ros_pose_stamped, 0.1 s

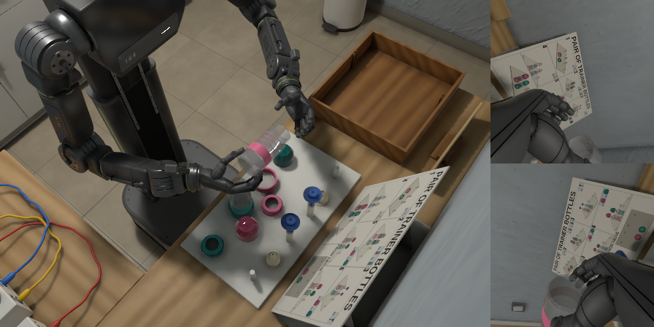R 503 -77 255, 30 88 38, 92 -15 -37, 51, tips 13 9 105, 18 73 105, 3 72 105, -10 66 102, -23 68 92. L 502 78 255, 25 -88 40, -92 -9 38, 68, tips 13 1 105, 17 -79 105, 4 -80 105, -10 -80 102, -22 -78 90. Base. Camera 863 -430 1074, -38 36 -85, 76 65 -6
right_pose: {position: {x: 0.5025, y: -0.0772, z: 0.2545}, orientation: {x: -0.511, y: -0.227, z: -0.561, w: 0.611}}
right_gripper: {position: 0.0509}
right_thumb: {thumb_x: 0.0132, thumb_y: 0.0092, thumb_z: 0.1046}
right_index: {index_x: 0.0175, index_y: 0.0735, index_z: 0.1051}
right_middle: {middle_x: 0.0033, middle_y: 0.0720, middle_z: 0.1052}
right_ring: {ring_x: -0.0102, ring_y: 0.0662, ring_z: 0.1023}
right_little: {little_x: -0.0234, little_y: 0.0682, little_z: 0.0916}
left_pose: {position: {x: 0.5017, y: 0.0781, z: 0.2553}, orientation: {x: 0.496, y: -0.232, z: 0.547, w: 0.633}}
left_gripper: {position: 0.0677}
left_thumb: {thumb_x: 0.0126, thumb_y: 0.0008, thumb_z: 0.1049}
left_index: {index_x: 0.0174, index_y: -0.0793, index_z: 0.1050}
left_middle: {middle_x: 0.0036, middle_y: -0.0797, middle_z: 0.1050}
left_ring: {ring_x: -0.0104, ring_y: -0.0801, ring_z: 0.1021}
left_little: {little_x: -0.0225, little_y: -0.0782, little_z: 0.0904}
base: {forward: 0.0000, left: 0.0000, turn_left: 0.000}

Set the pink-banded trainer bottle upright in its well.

right_pose: {position: {x: 0.5009, y: -0.0743, z: 0.2554}, orientation: {x: -0.505, y: -0.219, z: -0.563, w: 0.617}}
right_gripper: {position: 0.0363}
right_thumb: {thumb_x: 0.0150, thumb_y: 0.0362, thumb_z: 0.0987}
right_index: {index_x: 0.0168, index_y: 0.0569, index_z: 0.1035}
right_middle: {middle_x: 0.0039, middle_y: 0.0613, middle_z: 0.1035}
right_ring: {ring_x: -0.0102, ring_y: 0.0663, ring_z: 0.1023}
right_little: {little_x: -0.0234, little_y: 0.0680, little_z: 0.0916}
left_pose: {position: {x: 0.5018, y: 0.0780, z: 0.2552}, orientation: {x: 0.497, y: -0.232, z: 0.547, w: 0.633}}
left_thumb: {thumb_x: 0.0127, thumb_y: 0.0011, thumb_z: 0.1049}
left_index: {index_x: 0.0178, index_y: -0.0792, index_z: 0.1055}
left_middle: {middle_x: 0.0036, middle_y: -0.0792, middle_z: 0.1055}
left_ring: {ring_x: -0.0104, ring_y: -0.0796, ring_z: 0.1021}
left_little: {little_x: -0.0232, little_y: -0.0807, little_z: 0.0891}
base: {forward: 0.0000, left: -0.0001, turn_left: 0.000}
